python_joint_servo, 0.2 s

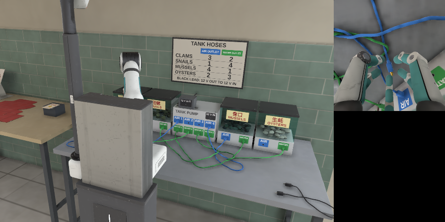R joints -31 42 90 -5 47 53, 586 293 48, 6 -5 -100, 95 -31 7, 42, tips 0 -30 146, 28 -9 145, 17 23 146, -17 23 146, -28 -9 145. Torso joints 619. Base. Camera -838 -469 751, 88 32 -34, 35 -94 2
arm.servo_j([-0.535, 0.737, 1.565, -0.092, 0.813, 0.917])
arm.gripper.move(0.042)
arm.move_thumb(0.000, -0.030, 0.146)
arm.move_index(0.028, -0.009, 0.145)
arm.move_middle(0.017, 0.023, 0.146)
arm.move_ring(-0.017, 0.023, 0.146)
arm.move_little(-0.028, -0.009, 0.145)
torso.move(0.619)
base.move(0.000, 0.000, 0.000)

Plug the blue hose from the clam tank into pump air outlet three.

arm.servo_j([-0.560, 0.735, 1.613, -0.171, 0.758, 1.093])
arm.gripper.move(0.048)
arm.move_thumb(0.000, -0.032, 0.147)
arm.move_index(0.031, -0.010, 0.146)
arm.move_middle(0.018, 0.026, 0.147)
arm.move_ring(-0.019, 0.026, 0.147)
arm.move_little(-0.030, -0.010, 0.147)
